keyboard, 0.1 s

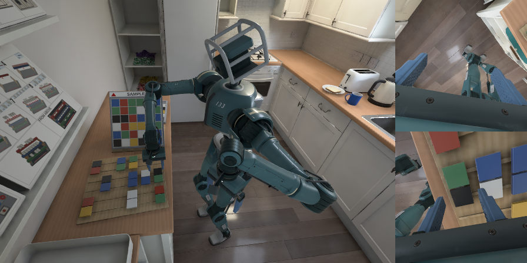R -187 793 683, 2 100 0, -98 2 -19, 57. L 108 580 381, 0 100 0, -67 0 74, 110. Base. Camera 876, 2 62 78, 100 -4 0

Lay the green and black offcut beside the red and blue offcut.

R> d2 f7 q1
